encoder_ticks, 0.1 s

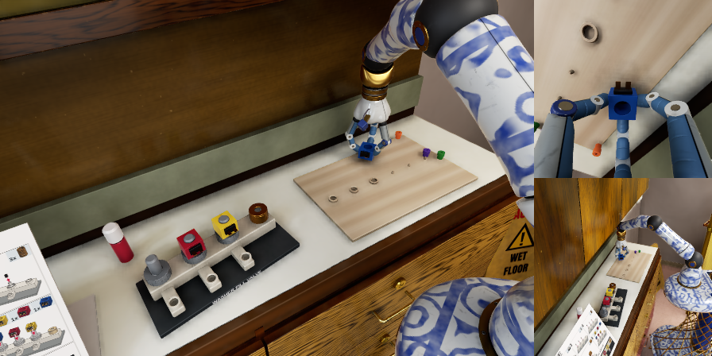R joints 30 51 -22 74 19 59 -34, 484 -383 47, 0 0 -100, 94 -35 0, 34, tips 0 -28 145, 23 15 146, -18 10 145. Torso joints 586. Base. Camera 198 358 562, 53 -58 -62, -78 -61 -9
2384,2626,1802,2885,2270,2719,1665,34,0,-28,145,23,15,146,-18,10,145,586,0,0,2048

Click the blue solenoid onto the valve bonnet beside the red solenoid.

2383,2594,1799,2875,2255,2758,1658,19,0,-1,132,-10,-7,124,12,-7,124,586,0,0,2048
